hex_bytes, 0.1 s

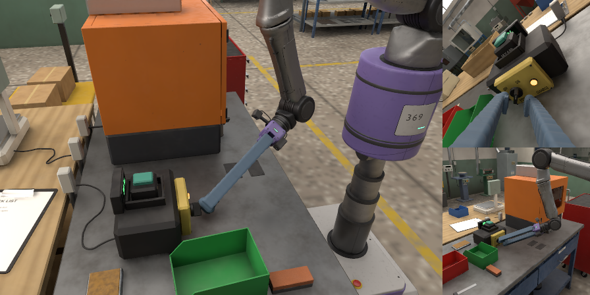R -34 637 691, -67 44 -60, -14 72 68, 37. Camera 700, 0 55 84, 100 0 0

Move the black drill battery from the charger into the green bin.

8297E776F7737E6780B93
